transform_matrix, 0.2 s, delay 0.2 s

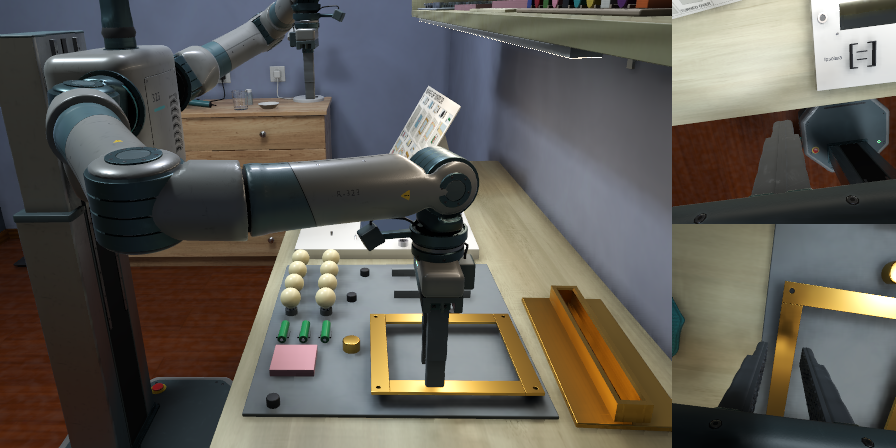R 631 -531 61, 0 0 -100, 1 100 0, 39. L 402 337 301, 0 0 -100, 0 -100 0, 0. Base. Camera 542 -1169 512, -5 93 -36, 100 4 -3
right matrix: -1.000 0.006 -0.002 0.631 0.006 1.000 0.004 -0.531 0.002 0.004 -1.000 0.061; gripper: 0.039
left matrix: 1.000 0.003 0.003 0.402 0.003 -1.000 -0.003 0.337 0.003 0.003 -1.000 0.301; gripper: 0.000
base: 0.000 0.000 0.000

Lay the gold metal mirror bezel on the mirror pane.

right matrix: -1.000 0.006 -0.002 0.631 0.006 1.000 0.004 -0.530 0.002 0.004 -1.000 0.051; gripper: 0.036
left matrix: 1.000 0.003 0.003 0.403 0.003 -1.000 -0.003 0.338 0.003 0.003 -1.000 0.301
